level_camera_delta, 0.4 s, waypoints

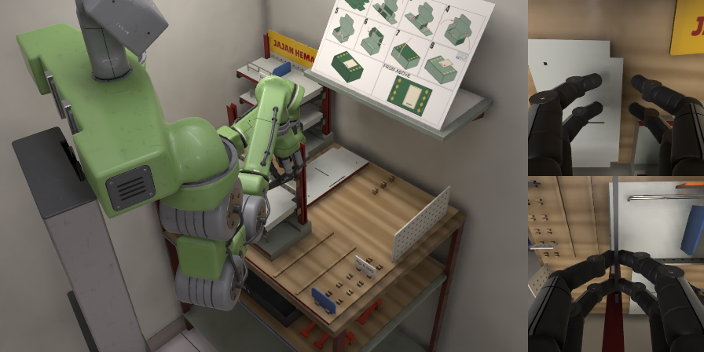R -6 950 1138, 7 100 6, -68 1 73, 0, tips 18 -6 145, 18 7 146, -18 7 146, -18 -6 145. L 11 1128 1394, -2 100 1, -67 -2 74, 31, tips 18 24 146, 18 -23 146, -18 -23 147, -18 24 147. Base. Camera 2062, -4 64 77, 100 6 0

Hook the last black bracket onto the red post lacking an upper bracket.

R500499497501500500500t500523486i500465476m500465476r500533477 L499499497500499499501i500500500m500500500r500499499 B500500500
